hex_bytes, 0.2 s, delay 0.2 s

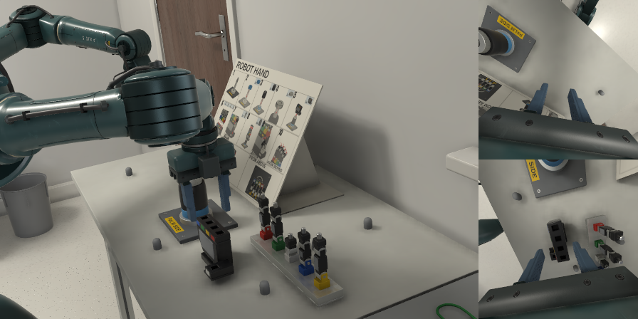R -101 453 953, 1 100 0, 91 -1 43, 56. L -254 406 1292, 1 100 0, -74 1 68, 40. Base. Camera 567, -4 36 93, 99 10 0

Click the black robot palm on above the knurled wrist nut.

8008008008008008007E97F481B80F8068017EAA32800800800
